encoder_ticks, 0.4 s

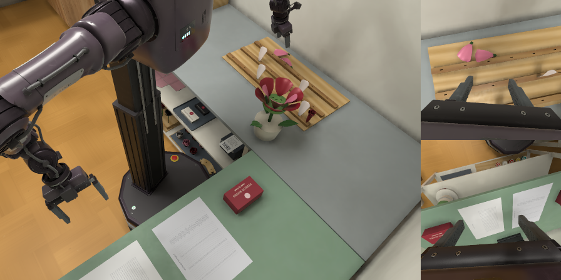R joints -40 102 -82 118 59 -10 105, 70 -449 960, 42 0 -91, 42 89 19, 110. L joints -13 106 -65 93 1 -6 -32, 222 669 943, 23 29 -93, 80 -60 1, 71. Torso joints 917. Base. Camera 510 -612 1822, -25 54 -81, 85 52 8
1588,3211,1112,3395,2721,1934,3238,110,1903,3249,1309,3104,2055,1984,1684,71,917,0,0,2048

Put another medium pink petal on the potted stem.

1588,3211,1112,3395,2721,1933,3238,110,1867,3067,1315,2807,2138,2034,1692,71,917,0,0,2048
